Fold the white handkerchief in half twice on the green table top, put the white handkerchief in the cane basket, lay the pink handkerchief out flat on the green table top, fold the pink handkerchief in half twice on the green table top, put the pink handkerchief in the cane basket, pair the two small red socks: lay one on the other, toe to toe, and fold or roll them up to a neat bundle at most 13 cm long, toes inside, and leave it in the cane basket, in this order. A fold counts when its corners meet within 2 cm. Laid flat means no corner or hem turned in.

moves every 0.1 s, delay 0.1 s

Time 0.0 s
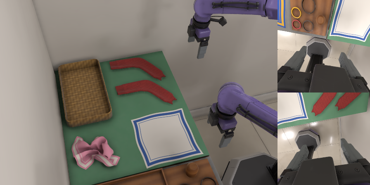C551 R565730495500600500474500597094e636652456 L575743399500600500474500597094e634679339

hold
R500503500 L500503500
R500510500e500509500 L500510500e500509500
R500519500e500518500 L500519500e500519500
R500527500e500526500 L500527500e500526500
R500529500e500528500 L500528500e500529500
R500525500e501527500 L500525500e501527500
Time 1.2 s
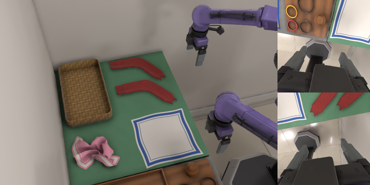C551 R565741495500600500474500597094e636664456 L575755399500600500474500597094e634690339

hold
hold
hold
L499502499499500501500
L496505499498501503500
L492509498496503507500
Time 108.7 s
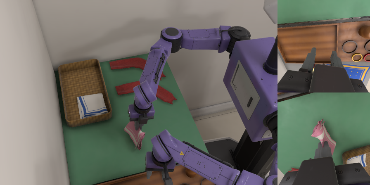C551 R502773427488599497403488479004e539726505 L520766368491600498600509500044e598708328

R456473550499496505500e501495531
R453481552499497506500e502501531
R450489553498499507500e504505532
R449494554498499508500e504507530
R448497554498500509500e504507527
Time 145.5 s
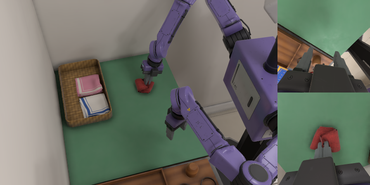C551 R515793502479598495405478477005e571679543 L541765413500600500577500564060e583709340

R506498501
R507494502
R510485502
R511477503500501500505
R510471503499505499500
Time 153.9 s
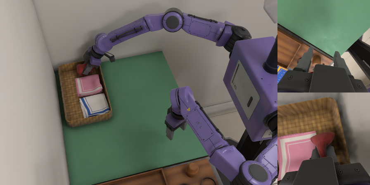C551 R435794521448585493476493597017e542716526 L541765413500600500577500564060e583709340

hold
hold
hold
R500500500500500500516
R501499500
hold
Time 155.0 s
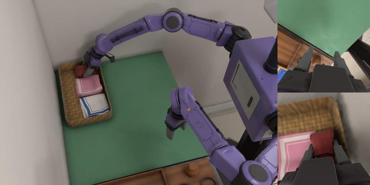C551 R435794521447585493476493597052e542715526 L541765413500600500577500564060e583709340

R510473503
R515462503501499499500
R520456501501497497505
R526455496503493493500e518462511
R532454491505489490507e519464511
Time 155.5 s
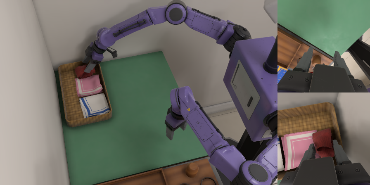C551 R439784521447585493475492596057e545705529 L541765413500600500577500564060e583709340

R539454484508483485500
R545453478510478481506
R550452474511475477500
R551454473512474476500
R539465480509480482500
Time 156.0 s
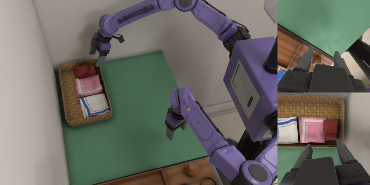C551 R454766515466594492453490588070e553692531 L541765413500600500577500564060e583709340

R524480488
R510492495502494494500
hold
hold
hold
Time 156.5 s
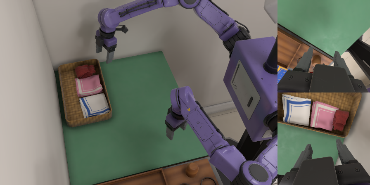C551 R464757510483598495436493577070e555688528 L541765413500600500577500564060e583709340

R501500500
hold
hold
hold
hold
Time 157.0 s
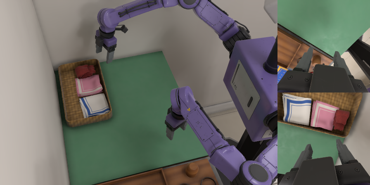C551 R464757510483598495436493577070e554688528 L541765413500600500577500564060e583709340

hold
hold
hold
hold
hold
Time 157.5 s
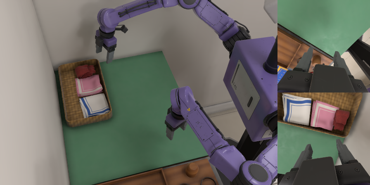C551 R464757510483599495436493577070e554688528 L541765413500600500577500564060e583709340

done
